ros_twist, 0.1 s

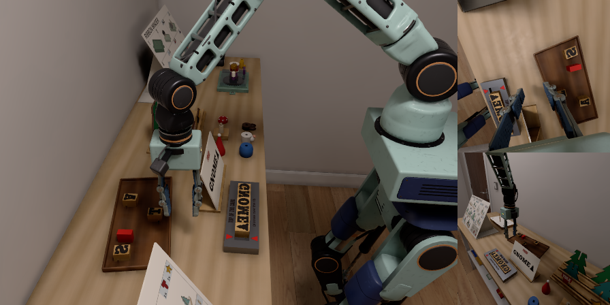R 534 152 908, -1 -1 -100, 100 5 -1, 50. Base. Camera 406 771 1489, 4 -82 -57, -100 -6 3

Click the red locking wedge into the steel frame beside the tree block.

twist: {linear: {x: 0.279, y: 0.056, z: 0.008}, angular: {x: 0.00, y: 0.00, z: 0.00}}
gripper: {position: 0.050}
cmd_vel: {linear: {x: 0.000, y: 0.000}, angular: {z: 0.00}}
